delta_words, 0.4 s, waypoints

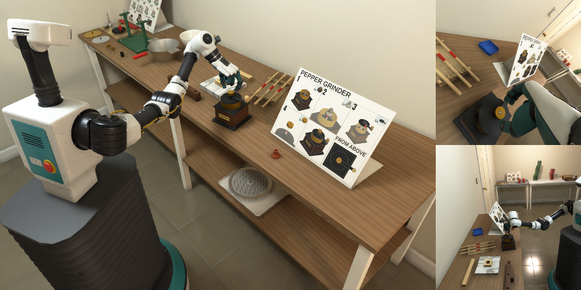R 2 731 1241, 0 100 0, 92 0 -40, 39, tips 13 20 124, 24 74 125, 6 74 125, -10 41 61, -22 40 54. Base. Camera 909, -5 65 76, 100 7 0

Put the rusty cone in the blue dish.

R right 74 up 17 near 121 ccw 8 tipright 6 close 1t501501500i500500500m500499500r500500505l501499505 B500500500
